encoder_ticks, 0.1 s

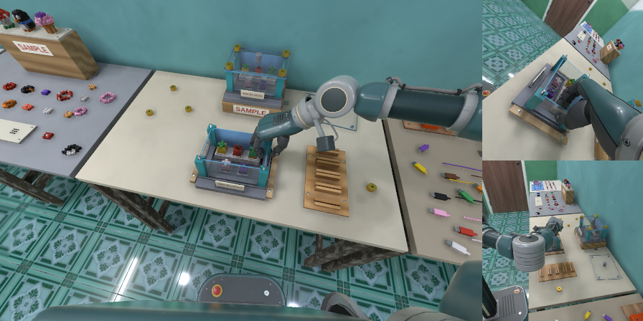R joints 99 54 -110 116 111 -41 -34, 441 -58 93, -1 5 -100, 13 99 5, 13, tips 15 33 125, 23 60 125, 6 61 125, -10 40 66, -21 38 59. Torso joints 612. Base. Head 2 57. Camera 123 -1 540, 55 2 -84, 4 -100 0
3179,2667,794,3367,3315,1580,1662,13,15,33,125,23,60,125,6,61,125,-10,40,66,-21,38,59,612,0,0,2048,2073,2694

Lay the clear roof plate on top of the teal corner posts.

3184,2669,798,3369,3319,1574,1664,16,15,30,125,23,63,125,6,63,125,-10,41,65,-21,38,59,612,0,0,2048,2072,2694
